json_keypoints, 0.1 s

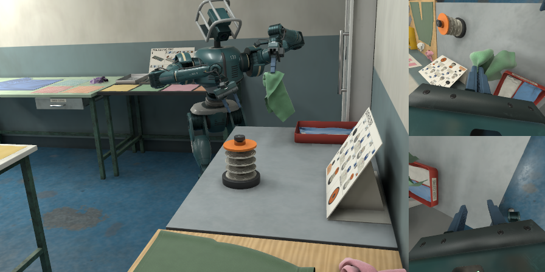R 477 -62 169, 19 33 -92, -2 -94 -34, 47. L 615 89 356, 50 -30 -81, -70 42 -58, 3. Base. Camera 2468 -714 712, -92 23 -31, 26 96 -6
{"right": {"points": [453.4, -101.9, 280.2, 477.6, -30.8, 180.8, 476.0, -93.4, 158.0]}, "left": {"points": [555.0, 125.2, 453.7, 606.7, 94.0, 349.3, 622.5, 84.4, 362.5]}, "base": [0.0, 0.0, 0.000]}

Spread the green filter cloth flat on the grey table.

{"right": {"points": [459.0, -107.2, 282.3, 479.7, -29.0, 187.6, 488.5, -90.1, 162.5]}, "left": {"points": [554.7, 125.2, 453.6, 606.4, 94.2, 349.2, 622.6, 84.3, 362.8]}, "base": [0.0, 0.1, 0.000]}
